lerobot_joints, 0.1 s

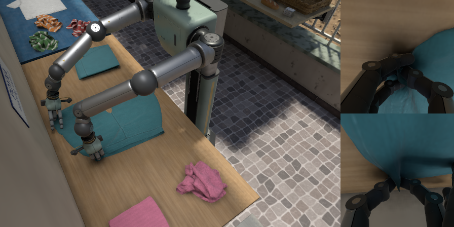R joints 87 5 -127 33 -47 15 42, 805 -181 863, 37 0 -93, 0 100 0, 1, tips 0 -11 145, 23 86 142, 0 8 146, -23 81 144. L joints 92 8 -130 44 -62 29 -137, 691 185 861, 0 0 -100, -1 -100 0, 0, tips 0 13 142, 23 14 139, 0 -5 146, -23 8 142. Torso joints 758. Base. Camera 712 879 1898, -35 -53 -77, -83 56 -1
{"right_j1.pos": 86.9, "right_j2.pos": 5.3, "right_j3.pos": -126.5, "right_j4.pos": 32.6, "right_j5.pos": -46.7, "right_j6.pos": 14.9, "right_j7.pos": 41.7, "right_grip.pos": 1, "right_thumb_x.pos": 0.0, "right_thumb_y.pos": -10.6, "right_thumb_z.pos": 144.7, "right_index_x.pos": 23.0, "right_index_y.pos": 86.0, "right_index_z.pos": 141.7, "right_middle_x.pos": 0.0, "right_middle_y.pos": 8.2, "right_middle_z.pos": 146.2, "right_ring_x.pos": -23.0, "right_ring_y.pos": 81.1, "right_ring_z.pos": 143.6, "left_j1.pos": 92.3, "left_j2.pos": 7.7, "left_j3.pos": -129.8, "left_j4.pos": 44.4, "left_j5.pos": -61.7, "left_j6.pos": 28.5, "left_j7.pos": -137.3, "left_grip.pos": 0, "left_thumb_x.pos": 0.0, "left_thumb_y.pos": 13.0, "left_thumb_z.pos": 142.5, "left_index_x.pos": 23.0, "left_index_y.pos": 14.5, "left_index_z.pos": 138.6, "left_middle_x.pos": 0.0, "left_middle_y.pos": -5.1, "left_middle_z.pos": 146.3, "left_ring_x.pos": -23.0, "left_ring_y.pos": 8.5, "left_ring_z.pos": 141.7, "t1.pos": 758.5, "forward.pos": 0.0, "left.pos": 0.0, "turn_left.pos": 0.0}

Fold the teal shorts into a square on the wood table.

{"right_j1.pos": 89.8, "right_j2.pos": 7.6, "right_j3.pos": -124.9, "right_j4.pos": 37.7, "right_j5.pos": -48.6, "right_j6.pos": 12.9, "right_j7.pos": 42.1, "right_grip.pos": 0, "right_thumb_x.pos": 0.0, "right_thumb_y.pos": 21.4, "right_thumb_z.pos": 124.3, "right_index_x.pos": 23.0, "right_index_y.pos": 83.4, "right_index_z.pos": 143.1, "right_middle_x.pos": 0.0, "right_middle_y.pos": -36.1, "right_middle_z.pos": 111.6, "right_ring_x.pos": -23.0, "right_ring_y.pos": 77.1, "right_ring_z.pos": 144.6, "left_j1.pos": 94.1, "left_j2.pos": 9.1, "left_j3.pos": -128.9, "left_j4.pos": 47.2, "left_j5.pos": -62.7, "left_j6.pos": 27.7, "left_j7.pos": -136.8, "left_grip.pos": 0, "left_thumb_x.pos": 0.0, "left_thumb_y.pos": -11.5, "left_thumb_z.pos": 128.0, "left_index_x.pos": 23.0, "left_index_y.pos": 15.5, "left_index_z.pos": 137.8, "left_middle_x.pos": 0.0, "left_middle_y.pos": 13.6, "left_middle_z.pos": 137.6, "left_ring_x.pos": -23.0, "left_ring_y.pos": 14.1, "left_ring_z.pos": 137.4, "t1.pos": 758.6, "forward.pos": -0.2, "left.pos": -0.2, "turn_left.pos": 0.0}
